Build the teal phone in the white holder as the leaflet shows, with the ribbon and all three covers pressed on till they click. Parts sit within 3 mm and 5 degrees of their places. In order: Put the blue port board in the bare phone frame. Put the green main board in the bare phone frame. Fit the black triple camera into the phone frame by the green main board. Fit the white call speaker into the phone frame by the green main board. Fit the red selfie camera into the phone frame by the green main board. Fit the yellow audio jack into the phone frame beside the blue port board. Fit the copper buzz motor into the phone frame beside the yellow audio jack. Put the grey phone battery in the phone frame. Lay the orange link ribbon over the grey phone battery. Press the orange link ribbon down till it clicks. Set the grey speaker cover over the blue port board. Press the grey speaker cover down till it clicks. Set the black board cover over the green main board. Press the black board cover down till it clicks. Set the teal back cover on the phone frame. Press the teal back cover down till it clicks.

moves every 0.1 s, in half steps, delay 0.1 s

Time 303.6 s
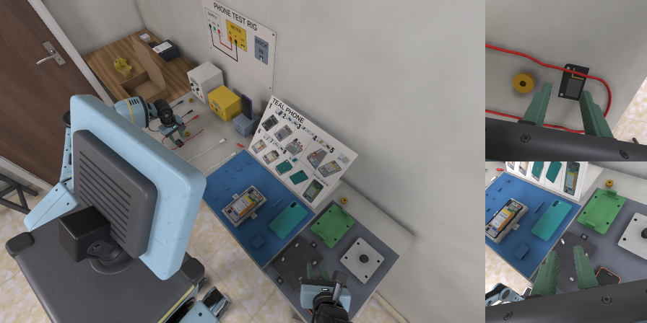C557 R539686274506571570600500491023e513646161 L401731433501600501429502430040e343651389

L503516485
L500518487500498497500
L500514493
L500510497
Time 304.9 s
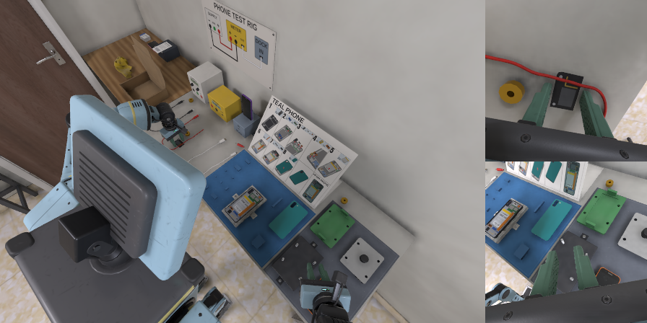C557 R539686274506571570600500491023e513646161 L401734431499600499430499429040e344652389

L502504499500500497495
hold
hold
hold
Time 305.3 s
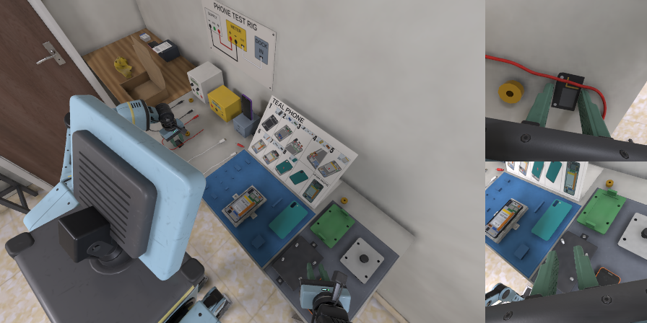C557 R539686274506571570600500491023e513646161 L402735430500600500430500429035e343653389

hold
hold
L498504501500500500497
hold
hold
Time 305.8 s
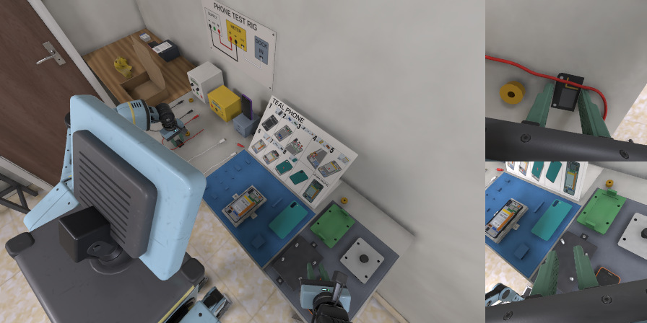C557 R539686274506571570600500491023e513646161 L402735431500600500430500428033e343653389

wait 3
L500502500
L498502501
L495500504
L490500507
L488500511
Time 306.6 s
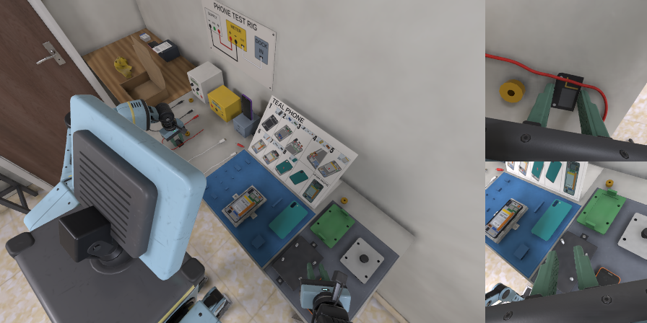C557 R539686274506571570600500491023e513646161 L401735431500600500430500429033e343653389

L487500512
L490500510
L493500508
hold
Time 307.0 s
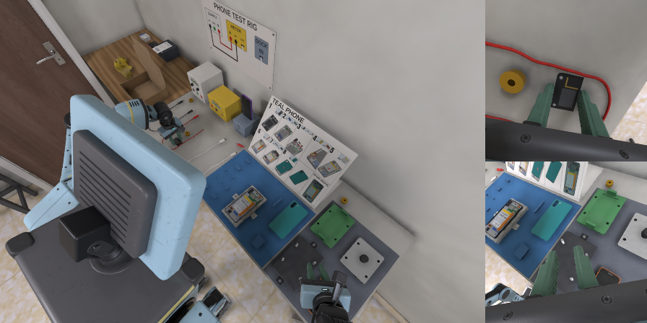C557 R539686274506571570600500491023e513646161 L399735433501600500430500429033e342653388

L498500501
hold
hold
L502494499
L505486496
